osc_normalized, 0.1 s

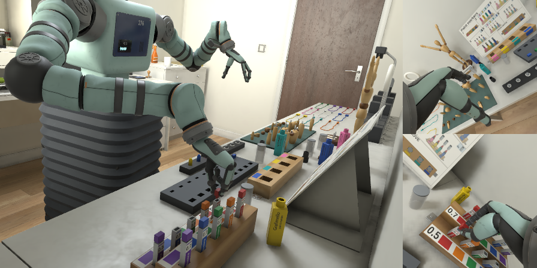R 549 -312 99, 2 2 -100, 98 -19 2, 0, tips 13 30 104, 13 47 106, 6 38 53. L 359 331 266, 0 0 -100, -100 0 0, 81, tips 13 10 103, 18 -89 104, 3 -90 105. Base. Camera 722 -863 396, -36 89 -29, 91 40 10

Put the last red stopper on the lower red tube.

[0.000, -0.001, -0.007, 0.000, 0.000, -0.009, 1.00, 0.000, 0.000, 0.000, 0.000, 0.000, 0.000, 0.000, 0.000, 0.000, 0.000, 0.000, 0.000, 0.000, 0.000, 0.000, -1.00, 0.000, 0.000, 0.000, 0.000, 0.000, 0.000, 0.000, 0.000, 0.000, 0.000, 0.000, 0.000]
